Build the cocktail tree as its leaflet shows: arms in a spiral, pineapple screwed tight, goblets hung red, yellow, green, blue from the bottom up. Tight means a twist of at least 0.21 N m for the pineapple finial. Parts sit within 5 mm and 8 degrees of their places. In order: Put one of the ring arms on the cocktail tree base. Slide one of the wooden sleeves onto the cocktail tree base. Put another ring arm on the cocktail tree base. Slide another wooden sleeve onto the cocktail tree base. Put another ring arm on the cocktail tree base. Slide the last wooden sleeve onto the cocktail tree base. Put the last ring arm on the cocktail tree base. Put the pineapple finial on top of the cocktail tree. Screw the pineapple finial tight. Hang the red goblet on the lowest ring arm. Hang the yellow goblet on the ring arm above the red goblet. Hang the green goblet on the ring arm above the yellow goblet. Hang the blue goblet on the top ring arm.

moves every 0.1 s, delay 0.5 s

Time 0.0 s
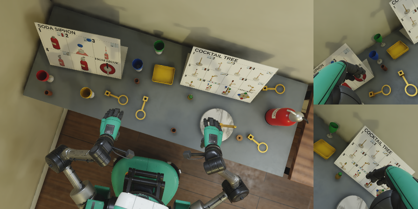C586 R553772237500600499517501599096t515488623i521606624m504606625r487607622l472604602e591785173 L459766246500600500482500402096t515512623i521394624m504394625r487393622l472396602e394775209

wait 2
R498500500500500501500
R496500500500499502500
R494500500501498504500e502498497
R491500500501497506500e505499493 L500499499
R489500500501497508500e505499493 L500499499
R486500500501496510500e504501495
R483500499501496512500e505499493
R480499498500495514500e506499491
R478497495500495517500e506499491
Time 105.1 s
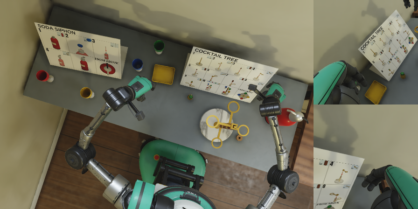C586 R623777282500600500573500568052t515513624i523580625m506580625r491540566l478539560e633760190 L492754279514598486433499426025t515480624i515426625m507456574r490460566l479461559e423755216

B487535500
B485540500
B484544500
B483547500
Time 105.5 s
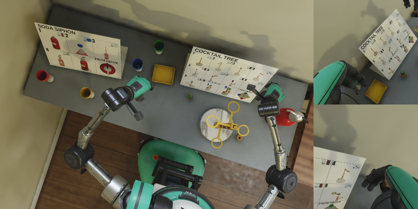C586 R619778282500600500573500568052t515513624i523580625m506580625r491540566l478539560e627760189 L488754279514598486433499426025t515480624i515426625m507456574r490460566l479461559e416755216

B482548500
B482549500
B482549500
B482548500
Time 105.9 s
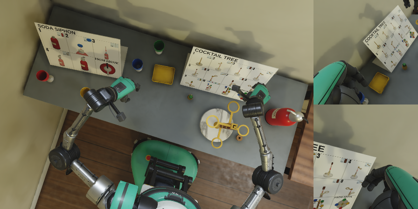C586 R602777281500600500573500568052t515513624i523580625m506580625r491540566l478539560e610760189 L471754278514598486433499426025t515480624i515426625m507456574r490460566l479461559e399755215

B483545500
B485542500
B486537500
B488532500
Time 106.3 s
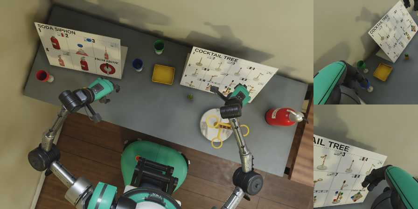C586 R581777280500600500573500568052t515513624i523580625m506580625r491540566l478539560e588760187 L449754276514598486433500426025t515480624i515426625m507456574r490460566l479461559e378755214

B491526500
B493520500
L502499500500500500500 B495512500
L502499500
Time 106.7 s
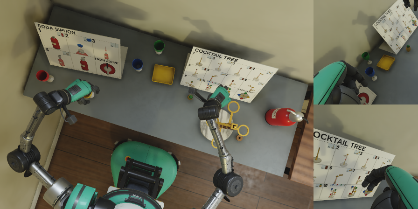C586 R561777279500600500573500568052t515513624i523580625m506580625r491540566l478539560e570760186 L430754275515598486433500426025t515480624i515426625m507456574r490460566l479461559e359755213

hold
hold
L502500500
hold
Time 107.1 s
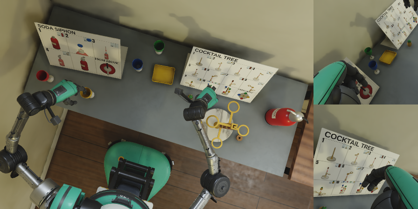C586 R550777278500600500573500568052t515513624i523580625m506580625r491540566l478539560e560760186 L419754275515598486433500426025t515480624i515426625m507456574r490460566l479461559e350755212

hold
hold
hold
hold
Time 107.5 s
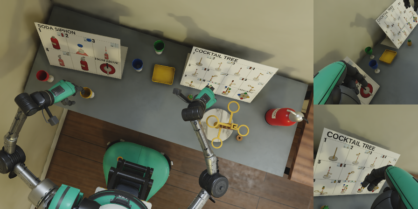C586 R551777278500600500573500568052t515513624i523580625m506580625r491540566l478539560e560760186 L419754275514598486433500426025t515480624i515426625m507456574r490460566l479461559e350755212

R501511499
R500523498
R501537498
R501546498500501500500
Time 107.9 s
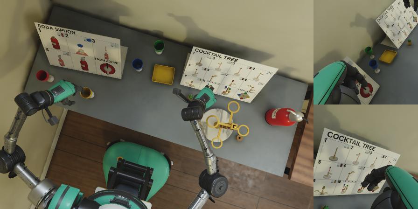C586 R550777278500600500573500568052t515513624i523580625m506580625r491540566l478539560e560760186 L419754275515598486433500426025t515480624i515426625m507456574r490460566l479461559e350755212

R501553498
R501554499
R501553499e500518491
R500553500e498516493
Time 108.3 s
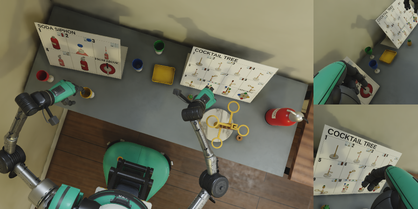C586 R550784278500600500573500568052t515513624i523580625m506580625r491540566l478539560e561764184 L419754275515598486433500426025t515480624i515426625m507456574r490460566l479461559e350755212

R500553501e495517495
R499551502500500500500e493518498
R499541503e493514499
R499530503
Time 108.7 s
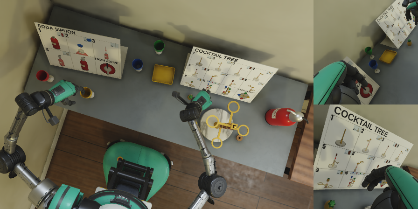C586 R551805277500600500574500568052t515513624i523580625m506580625r491540566l478539560e561773180 L419754275515598486433500426025t515480624i515426625m507456574r490460566l479461559e350754212

R499515502
hold
hold
hold
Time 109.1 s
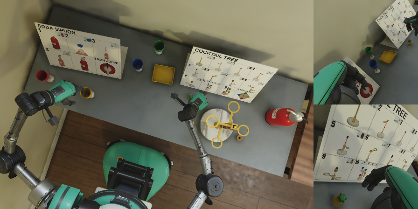C586 R551827278500600499574500567052t515513624i523580625m506580625r491540566l478539560e559780179 L419754275515598486433500426025t515480624i515426625m507456574r490460566l479461559e350755212

R499506503
R498513505
R496521507
R496524508
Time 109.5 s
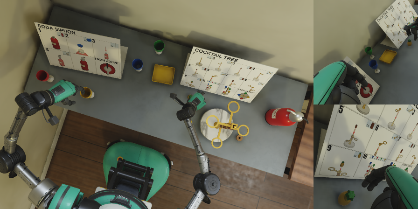C586 R550832278500600500574500567052t515513624i523580625m506580625r491540566l478539560e558781179 L419754275515598486433500426025t515480624i515426625m507456574r490460566l479461559e350755212

R497524507
R498521504t500503500i500497500m500497500
R499516502t500505500i500495500m500495500
R500511501t500505500
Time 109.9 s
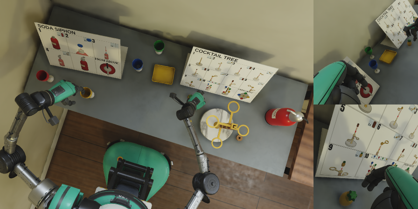C586 R550836280500600500574500567052t515513624i523580625m506580625r491540566l478539560e555783181 L419754275515598486433500426025t515480624i515426625m507456574r490460566l479461559e350755212

R500505501t500501500i501500500m500499500
Rt500505500i500498500m500498500r499500499l501500499
Rt500501500r499500500l501500500
Rt500503500i500498500l500500499
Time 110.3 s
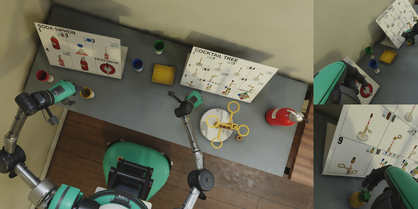C586 R549846282500600500574500567050t515514624i523579625m506579625r491540566l478539560e550785183 L419754275515598486433500426025t515480624i515426625m507456574r490460566l479461559e350755212

Rt500507499i500496500m500496500r500500498l500500498
Rt500504500i500496500m500496500r501500500l501500500
Rt500509500i500491500m500491500r500500501l500500501
Rt500500501i500499500m500499500r500500501l500500501
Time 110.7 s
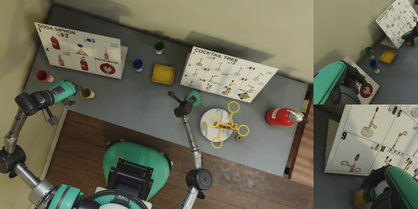C586 R549848283500600500574500567042t515519624i524576625m506576625r490540566l479539560e550785183 L419754275515598486433500426025t515480624i515426625m507456574r490460566l479461559e350755212

Rt500505499i500498499m500498499r500500499l500500499
Rt501508498i499497499m500498499r500500497l501500497
Rt501512497i499493499m500494499
Rr500500497l501501497
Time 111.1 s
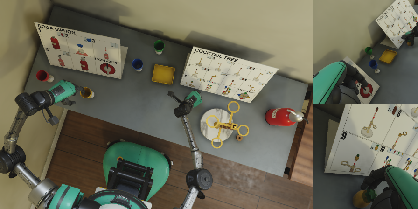C586 R549848283500600500574500567032t515524624i523571625m506571625r490540565l479539559e550785183 L419754275515598486433500426025t515480624i515426625m507456574r490460566l479461559e350755212

Rm500495499r500500497
Rl501500498
Rr500500497l500500498
Rt500506499i500496499m500498499l500500498
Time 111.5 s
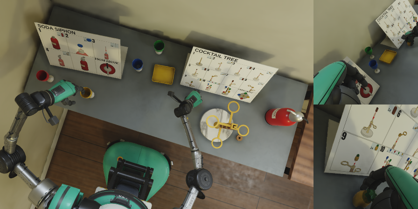C586 R549848283500600500574500567026t515528624i523569625m506568624r490540564l479539558e550785183 L419754275515598486433500426025t515480624i515426625m507456574r490460566l479461559e350755212

R500498499r500501497l500500498
R500488499l500501498
R500475500
R499459501500498500500e512485500
